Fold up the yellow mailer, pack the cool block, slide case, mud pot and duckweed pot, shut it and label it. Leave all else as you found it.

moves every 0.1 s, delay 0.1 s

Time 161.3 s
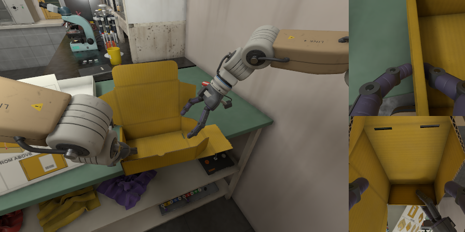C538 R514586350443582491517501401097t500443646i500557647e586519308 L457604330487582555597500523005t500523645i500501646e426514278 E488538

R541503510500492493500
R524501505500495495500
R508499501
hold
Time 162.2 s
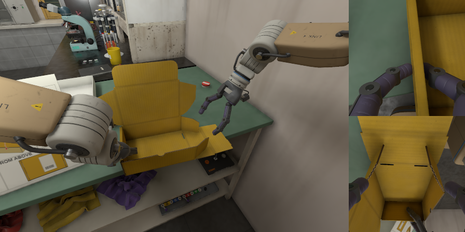C538 R531588355452587487527500404097t500443646i500557647e584516307 L456604330487582555597500523005t500523645i500501646e426514278 E488538

hold
hold
R499512499500500499500
R498525500
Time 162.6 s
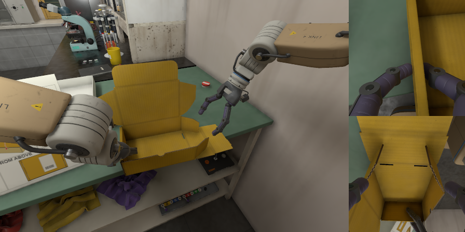C538 R530589355452587487527500404097t500443646i500557647e584516307 L456604330487582555597500523005t500523645i500501646e426514278 E488538

R498529501501500498500
R498527501
R493522499501500499500
R486515496501500499500
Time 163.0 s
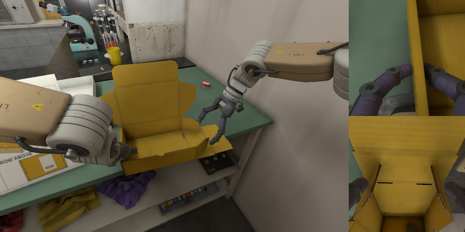C538 R530602356454588486527499404097t500443646i500557647e582523310 L457604330487582555597500523005t500523645i500501646e426514278 E488538

R481507494
R479501493
R480498493
R481498493500500502500
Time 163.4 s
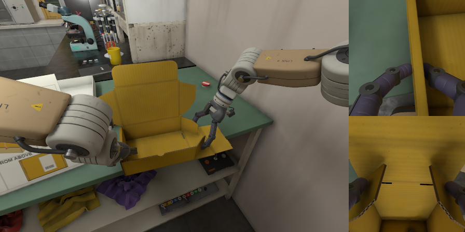C538 R522605354455588487527500404097t500443646i500557647e579526311 L456604330487582555597501523005t500523645i500501646e426514278 E488538

R481499493
R482499494500500502500 Lt500493497i500512494
R481498493499500503500 Lt500492497i500516491
R481498493 Lt500492497i500521488
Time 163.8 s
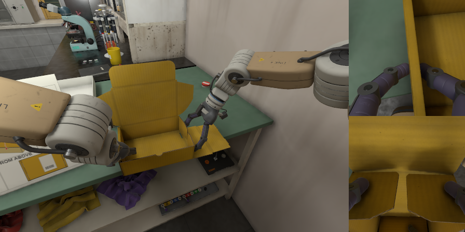C538 R514605352453587487527500404096t500444646i500556647e576527311 L456604330486582555597501523005t500520644i500498647e426514278 E488538

R481498493500500502500 Lt500491496i500524486
R482498493500500502500 Lt500489496i500525485
R483499493499500502500 Lt500488495i500525484
R484499494 Lt500487495i500524485
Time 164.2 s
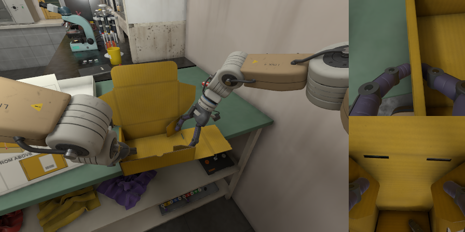C538 R507605350450586486527500404094t500444646i500555647e574528312 L456604330486582555597501523004t500520644i500500647e426514278 E488538

R490499496500500501500i500502500
Lt500490496i500521488
Rt500499500 Lt500495498i500513493
Rt500498500 Lt500497499i500511495
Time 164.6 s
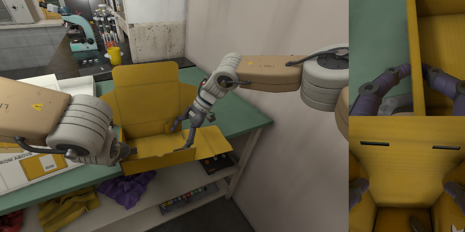C538 R504605349449585485527500404095t500444646i500556647e572529312 L457604330487582555597500523004t500521644i500500647e426514278 E488538

Ri500502499
hold
R500498499
hold
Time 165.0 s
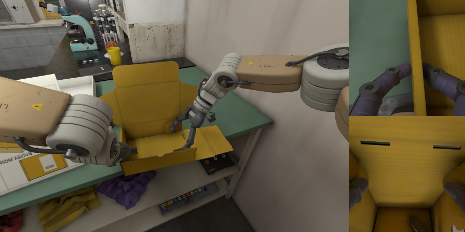C538 R504605349449585485527500404096t500443646i500556646e572529312 L457604330487582555597500523005t500522645i500500647e426514278 E488538

hold
Rt500493500i500507500
R499499498t500481499i500519499
Rt500481498i500521498
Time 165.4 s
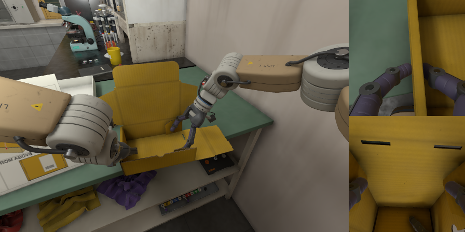C538 R503605349449585485527500404107t500438647i500562647e572529312 L457604330487582555597500523005t500522645i500501647e426514278 E488538

Rt500483497i500519497
Rt500482495i500519495
Rt500483494i500521493
Rt500483493i500523491
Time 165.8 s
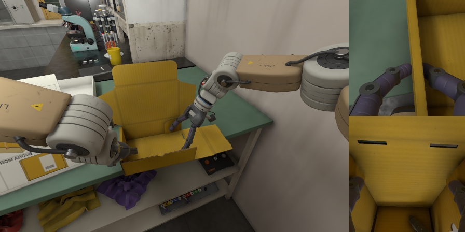C538 R504605349449585485528500404110t500436650i500563651e572529312 L456604330487582555597500523005t500522645i500501647e426514278 E488538

Rt500482492i500524490
Rt500481492i500526489
Rt500480492i500527488
R500500498t500491496i500515493
R508499500501501498500t500505498i500501496
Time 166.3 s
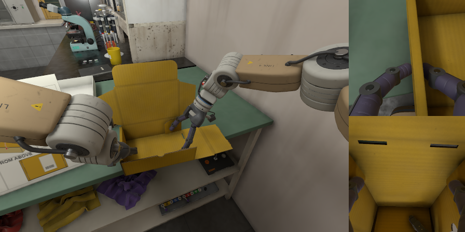C538 R504605349449585485528500404110t500437648i500563650e572529312 L456604330487582555597500523005t500522645i500501647e426514278 E488538

R518498503501501497500t500507498i500499496
R527497506t500509499i500494498 Lt500493498i500511494
R530496507t500508499i500491499 Lt500494499i500509495
R533496506499502500500t500506500i500489500
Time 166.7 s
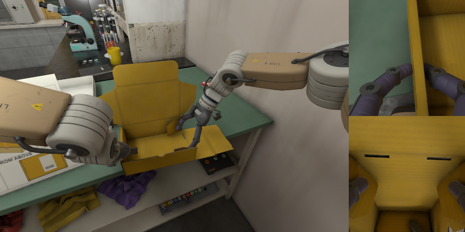C538 R511605351451586486527500404100t500444646i500561647e575527312 L457604330487582555597500523005t500523645i500501647e426514278 E488538

R533496503496505502500t500505500i500489500
R531496498489513505500t500504500i500488500 Lt500494498
R528497492482519509500t500505500i500489500
R525497488479522511500t500506500i500489500
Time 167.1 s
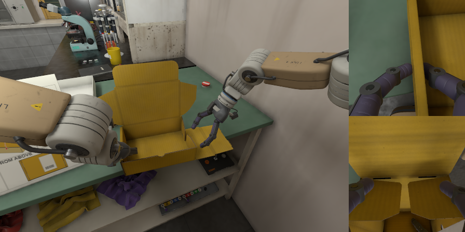C538 R525603353446583485517493402081t500450646i500548647e585528310 L457604330487582555597500523005t500523645i500501647e426514278 E488538

R525497487479523511500t500507500i500488500
R524497487479523511500t500507500i500488500
R524498487479523512500t500507500i500488500
R523498487480522512500t500511500i500488500e537522479
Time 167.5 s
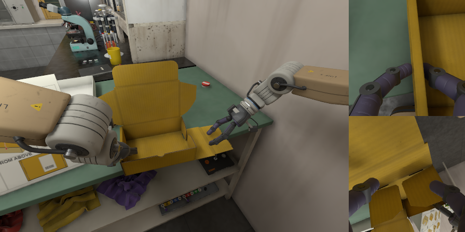C538 R537602348426565483484459410058t500459646i500533647e607540302 L456604330487582555597500523005t500523645i500501647e425514278 E488538

R523497487479522512500t500512500i500494500e535521473
R523496487479522511500t500512500i500495500
R523498487479522511500t500505499i500491498
R522498487480522512500t500515495i500474490
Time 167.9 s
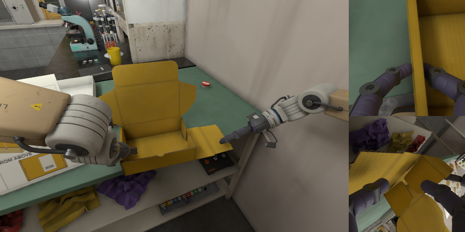C538 R547601343412548494467430437035t500473646i500525647e623548289 L456604330487582555597500523005t500523645i500501647e425514278 E488538

R521500488480523512500t500505499i500494498
R518505490479523512500t500513497i500487495
R514512491479523512500t500495503i500514505
R509521494479523511500t500495502
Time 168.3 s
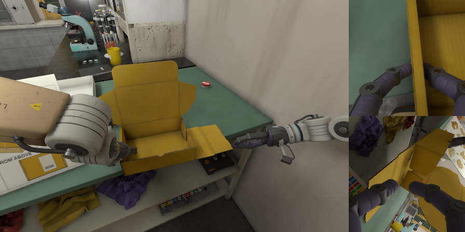C538 R555602340407534510464412469013t500481644i500511642e631552277 L456604330487582555597500523005t500523645i500501647e425514278 E488538

R503526499481522511500 Li500510494
R495521506486516508500
R487513511492509504500
R482507514497504502500
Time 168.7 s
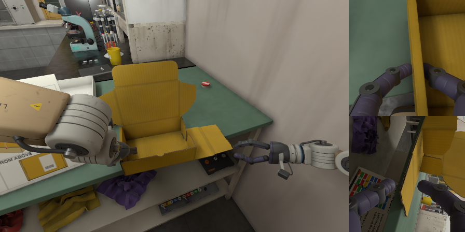C538 R557611340408527530474404505028t500477646i500522646e634558271 L456604330487582555597500523005t500523645i500501646e425514278 E488538

R482503513i500501500
R489499508
hold
hold
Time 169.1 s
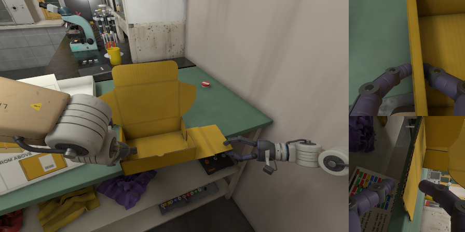C538 R550614346409525532476403509030t500476646i500523646e630562275 L456604330487582555597500523005t500523645i500501646e425514278 E488538

hold
Rt500505500i500495500
hold
hold
Rt500505500i500495500
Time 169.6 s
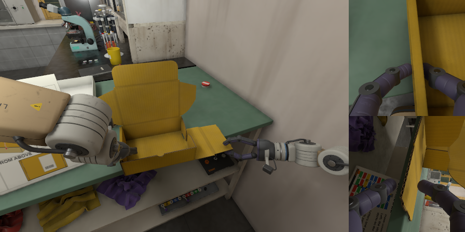C538 R550613346409526532476403509024t500480646i500520647e630562275 L456604330487582555597500523005t500523645i500501646e425514278 E488538

Ri500495500
Rt500504500i500495500
Rt500505500i500495500
Ri500495500
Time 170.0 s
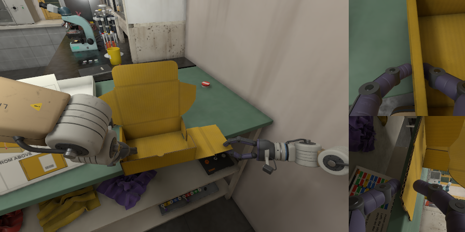C538 R550613346409526532476403509012t500485646i500514647e630562275 L456604330487582555597500523005t500523645i500501646e425514278 E488538

Rt500505500i500495500
Rt500505500i500495500
Ri500495500
Ri500495500
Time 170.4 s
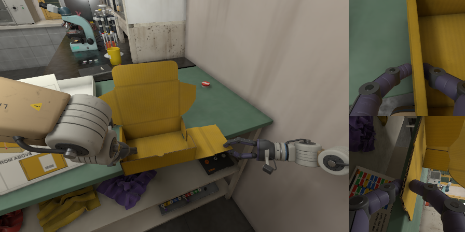C538 R550613346409526532476403509003t500490646i500509647e630562275 L456604330487582555597500523005t500523645i500501646e425514278 E488538

Rt500502499i500495498
Rt500507497i500490495
Rt500511494i500485491
Ri500485492
R500499499t500512495i500485493
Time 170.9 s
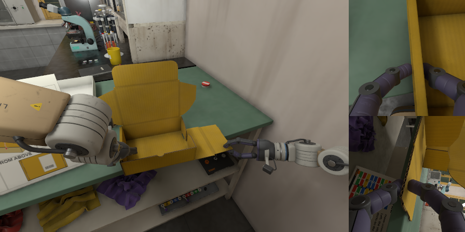C538 R550613346409526532476403509000t500492646i500507646e630562275 L456604330487582555597500523005t500523645i500501646e425514278 E488538

Rt500511495
hold
Ri500484492
R499494498502500497500
R499488498505500492500
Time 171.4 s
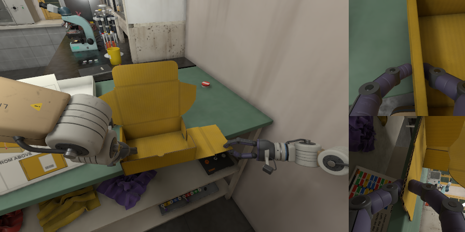C538 R550613346409527532474404507000t500492646i500507646e630561275 L456604330487582555597500523005t500523645i500501646e425514278 E488538

R497481498509500487500
R495476498511499484500
R493472497512497481500
R490471496512496479500
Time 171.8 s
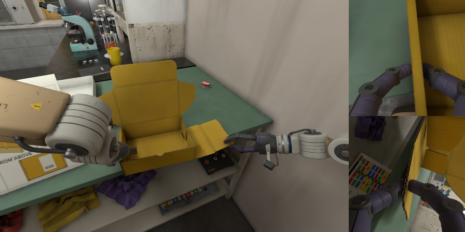C538 R549604346417541537453412492000t500493645i500507646e634553273 L456604330487582555597501523005t500522645i500501646e425514278 E488538

R486470495512496478500
R483470494512497477500e495486513 Lt500496499i500512494
R479471493512497477500 Lt500494499i500515492
R477473492511498478500 Lt500492498i500517490
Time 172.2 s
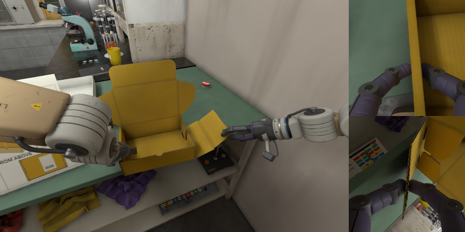C538 R543593344432560543427436475000t500493645i500507646e632547277 L456604330487582555597501523005t500522645i500500646e425514278 E488538

R475476492510497478500 Lt500490497i500519488
R472477492508496478500 Lt500496499i500512494
R470480492508496479500
R469483491510494480500e450468542 Le500500500
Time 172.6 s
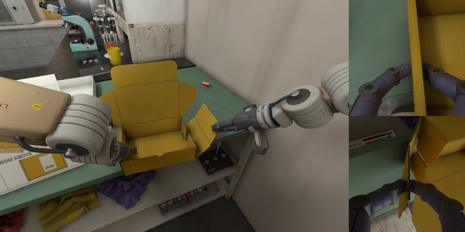C538 R534585341448571548414462465000t500493645i500507646e623543290 L456604330487582555597500523005t500522645i500501646e425514278 E488538

R467486490510492481500e447459534
R468490490508492482500e444456525
R470493490509492483500e446459517
R475496491510490484500e454466509
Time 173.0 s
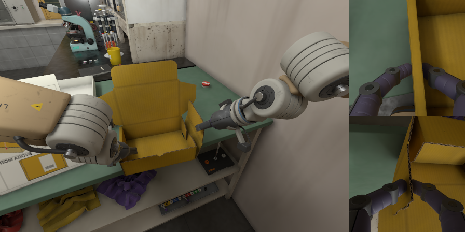C538 R522580338463575554413492452000t500493645i500508646e601527304 L456604330487582555597500523005t500522645i500501646e426513278 E488538

R480499492511487485500e463470502
R484501494511486486500e471476499
R487503494511487487500e473478497
R488503494510487488500t500509497e473480495
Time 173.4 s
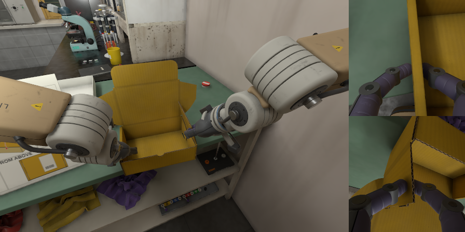C538 R514580336469573561425520437000t500493645i500508647e585513306 L456604330487582555597500523005t500522645i500501647e426513278 E488538

R491502495508490491500e481486496
Re491495498
Lt500493498i500514492
R499499498 Lt500492497i500517490
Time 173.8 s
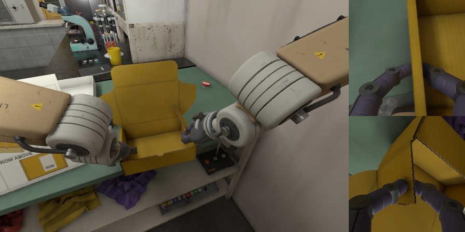C538 R512582335470571564434534432000t500493646i500508647e576506304 L456604330487582555597500523005t500522645i500501647e426514278 E488538

Lt500490497i500519489
R496501496502494496500t500504498i500491496 Lt500488496i500522486
R492504493506484488500t500501500i500499500 Lt500486495i500524484
R491507491508477483500t500498500i500502500
R493507492508477483500t500496500i500504499
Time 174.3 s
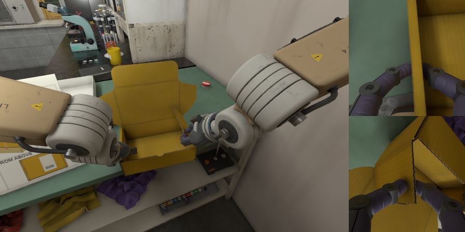C538 R510583334469570564445541427000t500493646i500509648e574506304 L456604330487582555597500523004t500521645i500501646e426514278 E488538

R496507494508479484500t500489500i500509499
R498507495508480485500t500476499i500523498
R501507496509479483500t500464498i500531499
R504507496510477481500t500462496i500526499e504503501 Lt500489497i500521487
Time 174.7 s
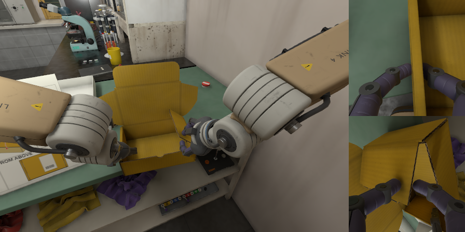C538 R508587331466571562488562422032t500475646i500524647e573509306 L456604330487582555597500523004t500521645i500501646e426514278 E488538

R505507497510476479500t500470496e507504502 Lt500495498i500514492
R507506499510475478500t500482496i500506500e510506502 Lt500496499i500511494
R508505501510474477500t500493499
R509503502510474478500t500500501
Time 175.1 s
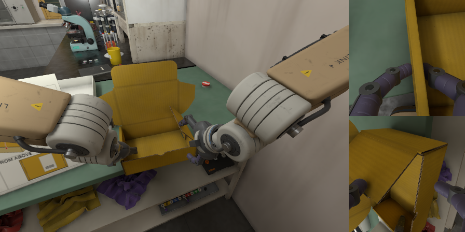C538 R511590331466572560536569437088t500439641i500544646e577510306 L456604330487582555597500523005t500523645i500501646e426513278 E488538

R508503504509474478500t500505502 Lt500493498i500513492
R505503506508475479500t500509503 Lt500495499i500511494
R502504508507476480500t500512503
R500505510507478481500t500514503
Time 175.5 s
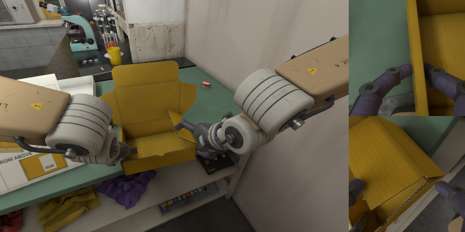C538 R514592334467575557575557468087t500441643i500544646e582513306 L457604330487582556597500523005t500523645i500501646e426513278 E488538

R499507512506478481500t500514502
R497507513506478482500t500505502i500498500e497504502
R497508512506479483500t500505501i500491500
R496508511505483485500i500490499
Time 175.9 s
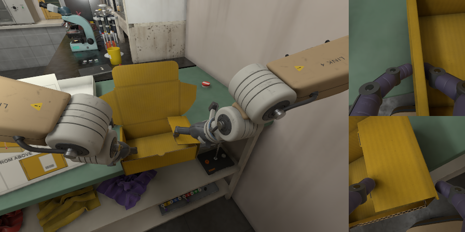C538 R514595339470578554593538497075t500452646i500544646e582514307 L457604330487582555597500523005t500523645i500502646e426513278 E488538

R497507508504488489500t500506500i500491500
R499502503502495494500t500503499i500506500
Ri500509501
Rt500503500i500510500
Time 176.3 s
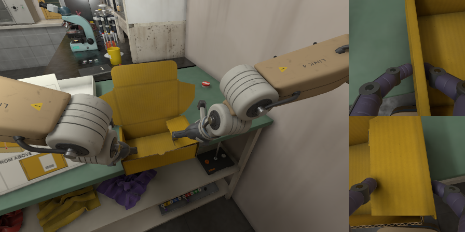C538 R513598342473580553596522516068t500454646i500539646e579515308 L457604330487582555597500523005t500523646i500502646e426513278 E488538

R500500499500500500500i500504500
hold
Rt500503500i500499500 Lt500494498i500509495
Rt500504500
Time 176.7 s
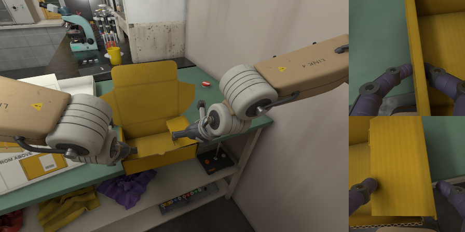C538 R512598342472580553596522516074t500454646i500545647e579515308 L457604330487582555597500523005t500523646i500502646e426513278 E488538

R500501501501498497500t500506500i500495500
R500505505503493492500t500501500
R500508507503490490500i500495500
R500508506503491491500i500495500
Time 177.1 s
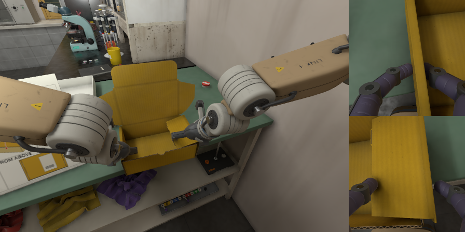C538 R512599343474580553596517522070t500455646i500542647e578515308 L457604330487582555597500523005t500523645i500502646e426513278 E488538

R501507505503492492500i500495500
R501506504502492492500i500495500
R501504503502494494500i500495500
R501502501501498497500i500495500
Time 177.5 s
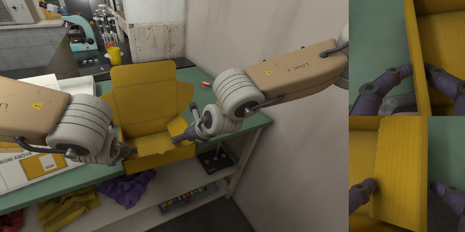C538 R513602346477582552593503536065t500454646i500536647e575517309 L457604330487582555597500523005t500523645i500502646e426513278 E488538

R502500500501501498500i500495500
R502500499501502499500i500495500
R502500499i500495500
R502501499500502499500t500501501i500495500
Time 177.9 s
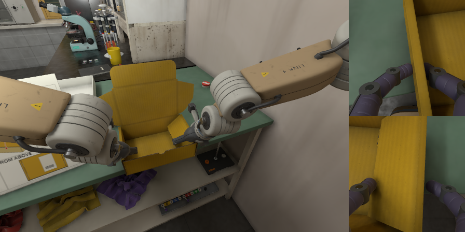C538 R513603346478582553593501536061t500453646i500531647e575517309 L457604330487582555597500523005t500523645i500502646e426513278 E488538

Ri500495500
R501500499501501499500t500501500i500495500
R501500499501501499500i500495500
Rt500501500i500495500
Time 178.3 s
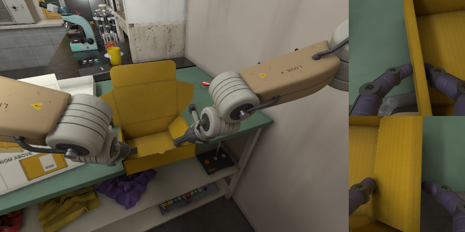C538 R514604346480582554594500534056t500453646i500526647e574517309 L457604330487582555597500523005t500523645i500502646e426513278 E488538

Rt500501500i500495500
Ri500495500
Ri500495500
Ri500495500
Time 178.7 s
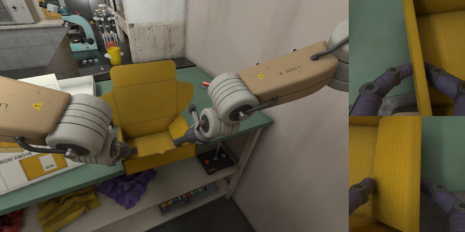C538 R514604346481582554594500534051t500452646i500519647e573517309 L457604330487582555597500523005t500523645i500502646e426513278 E488538

Ri500495500
Ri500495500
Rt500508500i500491497
Rt500521498i500477488
